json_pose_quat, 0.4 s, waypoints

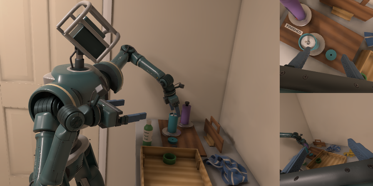R 336 -203 1269, 56 83 -7, 83 -56 -1, 110. L 370 507 994, 29 25 -92, 57 -82 -4, 82. Base. Camera 602 -992 1619, -28 90 -33, 95 32 7
{"right": {"position": [0.336, -0.203, 1.269], "rotation": [0.324, -0.648, -0.339, -0.600], "gripper": 0.110}, "left": {"position": [0.370, 0.507, 0.994], "rotation": [0.077, -0.936, -0.292, -0.180], "gripper": 0.082}, "base": [0.000, 0.000, 0.000]}

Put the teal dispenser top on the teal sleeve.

{"left": {"position": [0.375, 0.478, 0.986], "rotation": [0.110, -0.871, -0.434, -0.204]}}
